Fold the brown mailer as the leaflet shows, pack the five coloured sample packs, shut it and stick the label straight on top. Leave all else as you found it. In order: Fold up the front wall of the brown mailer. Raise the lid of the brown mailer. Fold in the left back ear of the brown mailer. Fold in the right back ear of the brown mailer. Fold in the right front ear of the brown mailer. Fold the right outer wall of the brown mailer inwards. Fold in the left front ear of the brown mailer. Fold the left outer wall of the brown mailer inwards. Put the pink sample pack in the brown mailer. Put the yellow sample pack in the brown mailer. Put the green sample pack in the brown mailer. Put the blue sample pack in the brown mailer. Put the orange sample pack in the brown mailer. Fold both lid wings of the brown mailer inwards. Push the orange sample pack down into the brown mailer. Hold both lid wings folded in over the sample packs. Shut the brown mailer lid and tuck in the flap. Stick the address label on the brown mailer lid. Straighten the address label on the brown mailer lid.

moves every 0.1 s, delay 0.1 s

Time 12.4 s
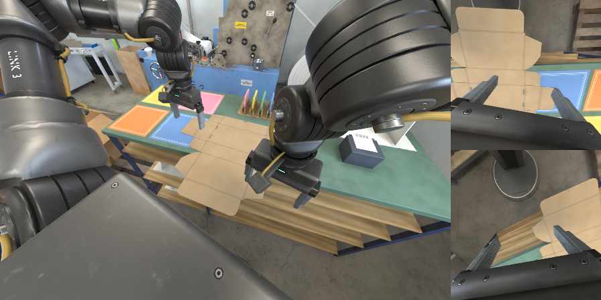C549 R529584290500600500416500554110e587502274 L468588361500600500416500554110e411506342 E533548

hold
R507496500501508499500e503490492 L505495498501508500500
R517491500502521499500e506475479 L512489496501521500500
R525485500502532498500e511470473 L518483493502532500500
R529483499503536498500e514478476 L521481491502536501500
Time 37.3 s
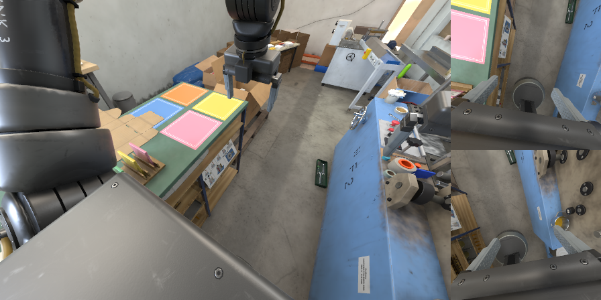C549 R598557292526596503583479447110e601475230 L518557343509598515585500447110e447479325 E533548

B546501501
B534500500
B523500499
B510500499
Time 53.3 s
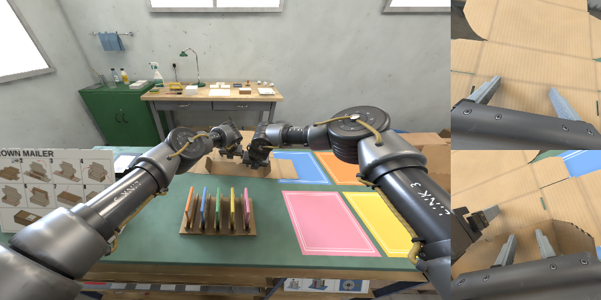C538 R536635390503587549599506484040e575546322 L511639414508585553599500484100e473563330 E506538

hold
hold
R501505499
R502488494
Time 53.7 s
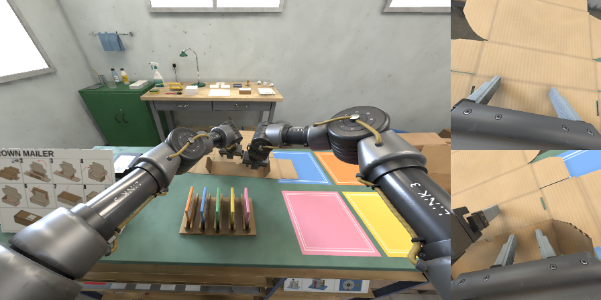C538 R536635390503587549599506484040e575546322 L511639414508585553599500484100e473564330 E506538

R501475488
R500467485
R499465483 L499519498
R499468485499499500540e510469491 L500515498
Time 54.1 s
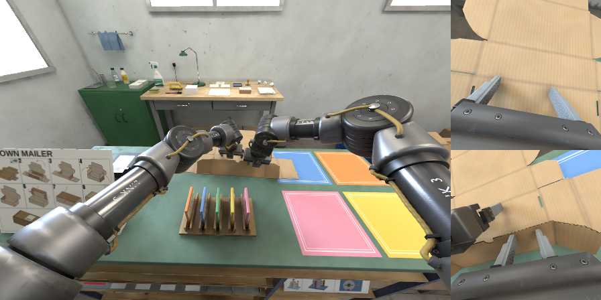C538 R536626384501588548599507484040e579539320 L510639414508585552599500484100e472563329 E506538

R503477501500497499540 L500505498
R506488519500495497540 L497494498498501500460
R505501531501494497540 L482482501502500498460
R499509533501493496540 L465472506506498496460
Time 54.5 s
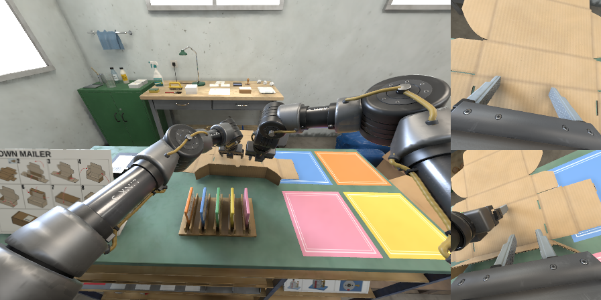C538 R536616382501588548599506488040e581530316 L510639412508586550599500484100e471560328 E506538

R493514532502493496540 L451473509508496495461
R488517530502493496540 L446482512509496494500
R486522527501496498531 L445489516509495494500
R485526523 L446495518508496495500e446495501
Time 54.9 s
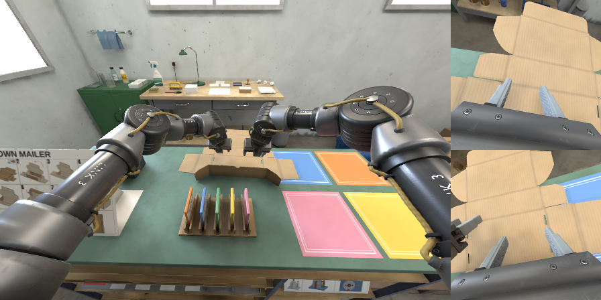C538 R535620394501587549600501497080e574537319 L495629415511580558599496487050e448550333 E506538

R482528519 L450505520506497496500
R480528516 L454516519504498498500e466519498
R479528515 L470516513
R481528514
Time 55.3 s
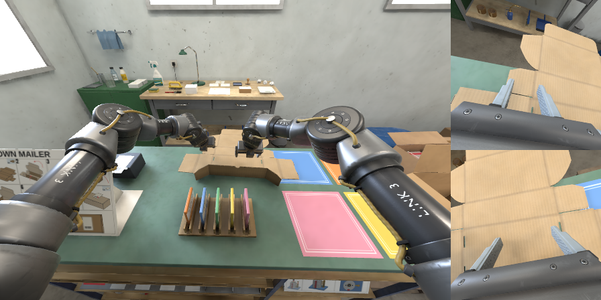C538 R528630402500587549600501498100e561548320 L476630421512575566599492491048e430551333 E506538

R488522509
R495513503501500500500
R500508500
R500508499
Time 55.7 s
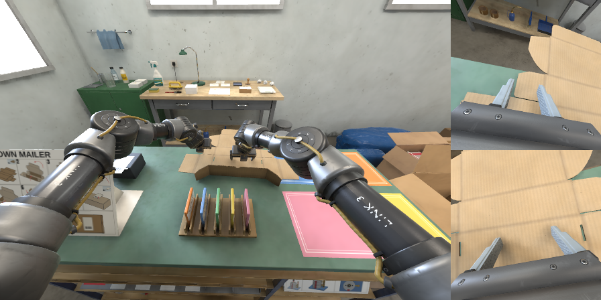C538 R524639406501587549600500498100e550558319 L472633423512574566599492492048e428554333 E506538

R500511499
R500514499
R499517499
R500519499e498517499
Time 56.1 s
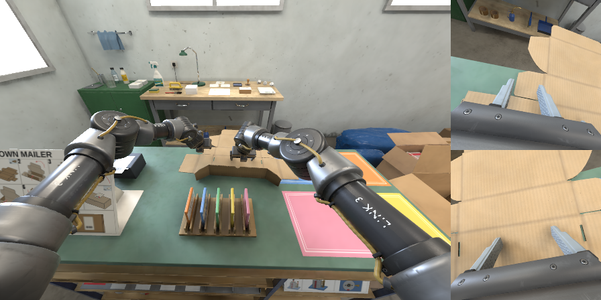C538 R524639407501586551600500498100e551559320 L472632423512574566599492492048e428554334 E506538

L500503503
R500520499
hold
hold
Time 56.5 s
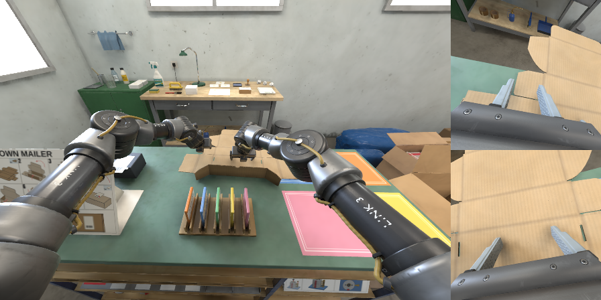C538 R524639407501586551600500498100e551560321 L472632424512574566599492492048e428554335 E506538

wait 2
L500504504
L500505505
L501507506
L501507506
L501505506
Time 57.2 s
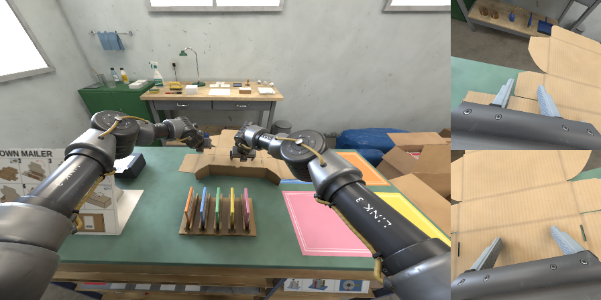C538 R524639407501586552600500498100e551560321 L472632424512574566599492492048e429555335 E506538

hold
hold
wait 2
Le506491500
Le509485499
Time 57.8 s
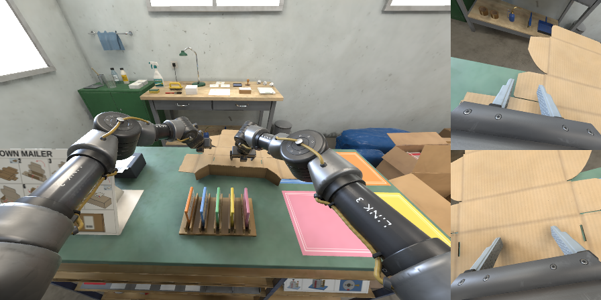C538 R524639407501586552600500498100e551560321 L472632425512574566599492492048e429555335 E506538

Le513483500
Le513484499
Le516484499
Le514487499
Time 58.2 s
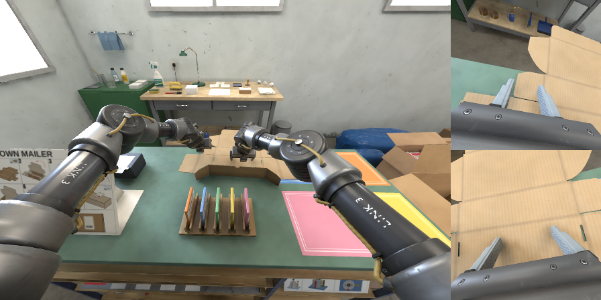C538 R523639407501586551600500498100e551561321 L472633425512574566599492492048e434550335 E506538

Le512490499
hold
hold
hold
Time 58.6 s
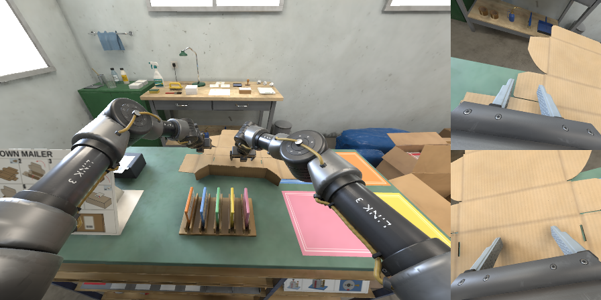C538 R523639407501586551600500498100e551561321 L472633425512574566599492492048e438546335 E506538

R499521499 L499513504
R500523499 L498522504499501500500e495519502
L499524504e493523502
L501518504
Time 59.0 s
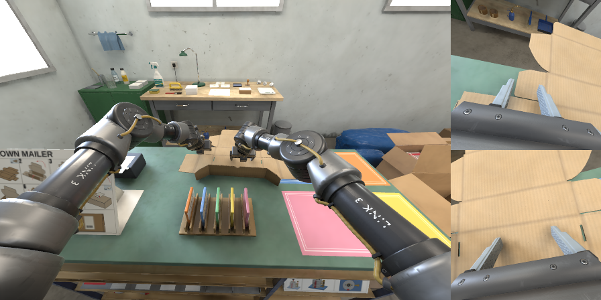C538 R523639408501586552600500498100e550561321 L472637425512574566599492491048e438549335 E506538

L505511504
L508507503e501505499
L509505503e501505500
L509504503e499504499
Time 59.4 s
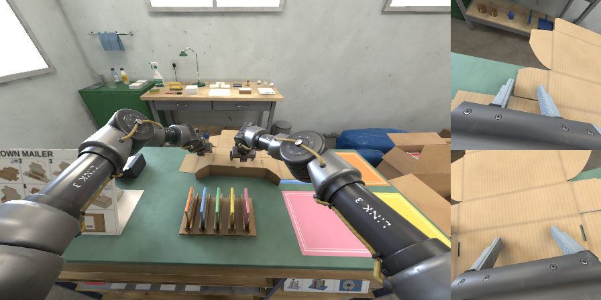C538 R524638408501585552600500498100e551560321 L473638425512574566599492491048e437553336 E506538

L507501504499500498500e496503500
R499523499 L506497503499500497500
L506492503499501494500
L507489503499501491500e480497499
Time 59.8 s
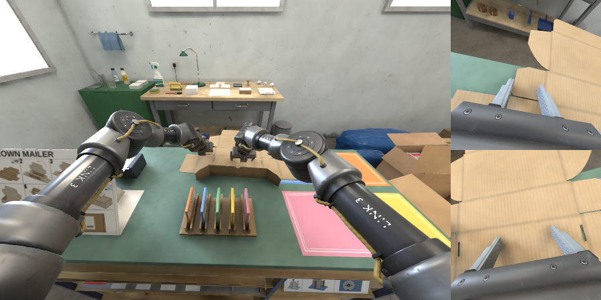C538 R524639408501586552600500498100e551561321 L474638425513574566599490492049e436555336 E506538

L509487503499501487500e474499498
L510485503498501486500e474502498
L512488503498501487500e480502498
L510492503498501489500e483504498
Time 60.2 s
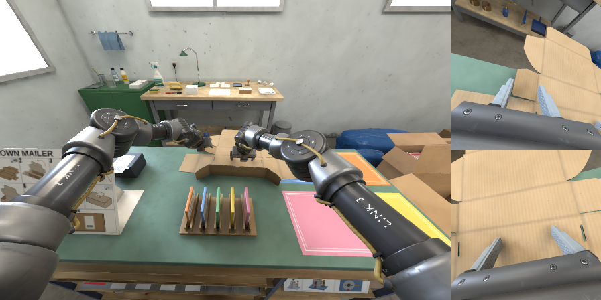C538 R524639408501586552600500498100e552561321 L475630425523572565597476492049e428553335 E506538

L501505504499501491500
L490518505499501493500
L487527505499501495500
L491526505
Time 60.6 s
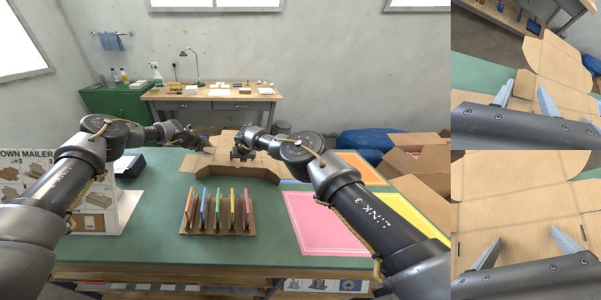C538 R523639408501586552600500498100e551561321 L474632425530570565594467492048e421557334 E506538

L501520504
L509512503
L509503503
L506497504
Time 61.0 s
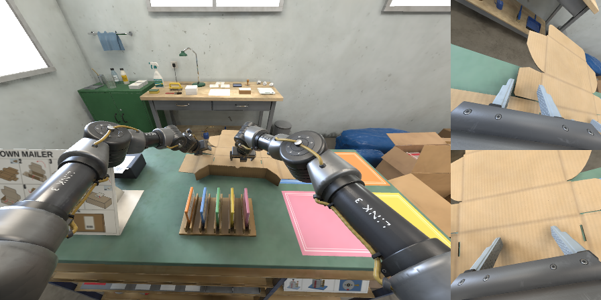C538 R523639408501586552600500498100e551561321 L474637425532569565594466491048e421561334 E506538

L504491504
L505488504
L508486504
L510485503
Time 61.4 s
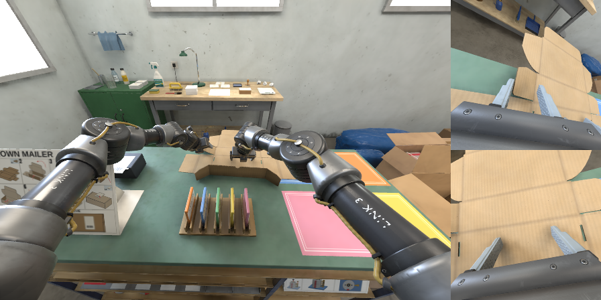C538 R524639408501586552600500498100e551561321 L475632425532569565593466491048e421559334 E506538

L514485503
L516486503
L520488503
L521491503
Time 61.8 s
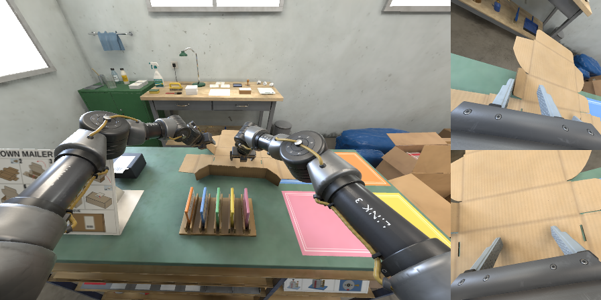C538 R524639408501586552600500498100e551561321 L480625424532569565593466491048e423554334 E506538

L521496504499500498500
L520500507499500497500
L514508513499500497500
L510515519
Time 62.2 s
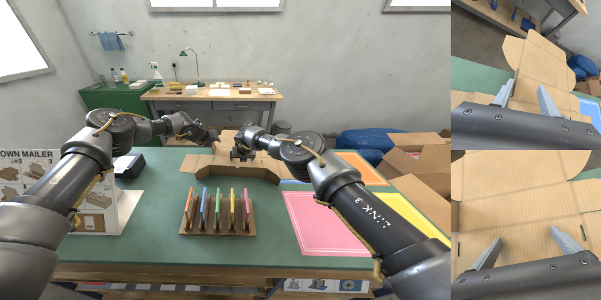C538 R524639408501586552600500498100e551561321 L488622425533569564593463492048e427553335 E506538

L506520524499500501500
L505520523500500504466
L501518518501500508500
L497517513501500512500
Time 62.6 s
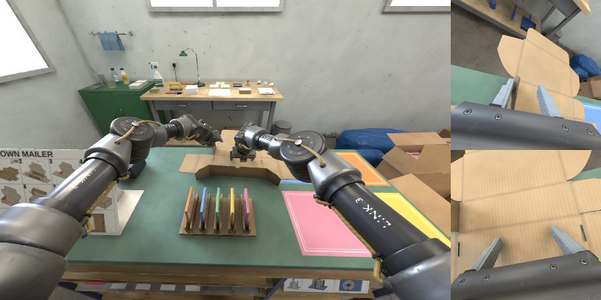C538 R524639407501586552600500498100e551561321 L490627431532570564593465491048e438559335 E506538

L494513509501500515500
L494509506501500518500
L494505505502500520500
L494504505501500519500
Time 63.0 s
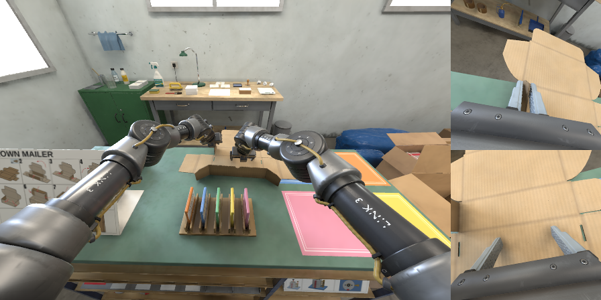C538 R524639408501586552600500498100e551561321 L488630433518573566598485491014e448561335 E506538

L496503505501499513500
L498504504
hold
L499505504499500500486
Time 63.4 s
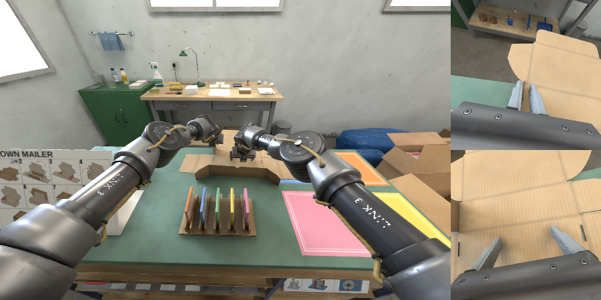C538 R523639408501586552600500498100e550561321 L486630433506574567600500491014e457562334 E506538

hold
hold
hold
hold
